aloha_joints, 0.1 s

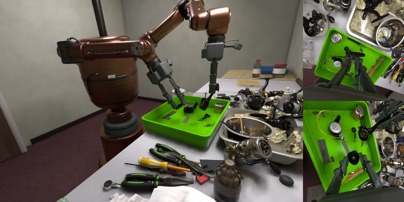R joints 104 -7 -73 50 -96 58 -66, 507 427 106, 18 47 -86, 53 69 49, 41. L joints -16 126 7 102 123 -64 75, 501 580 155, 3 -3 -100, 91 -42 4, 10. Torso joints 278. Camera 1103 340 329, -94 -5 -33, -2 100 -8
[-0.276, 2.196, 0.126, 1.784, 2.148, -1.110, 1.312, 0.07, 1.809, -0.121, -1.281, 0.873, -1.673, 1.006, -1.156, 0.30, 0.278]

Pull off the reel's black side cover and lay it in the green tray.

[-0.275, 2.195, 0.126, 1.783, 2.150, -1.112, 1.311, 0.00, 1.838, -0.183, -1.319, 0.752, -1.647, 1.131, -1.226, 0.20, 0.278]
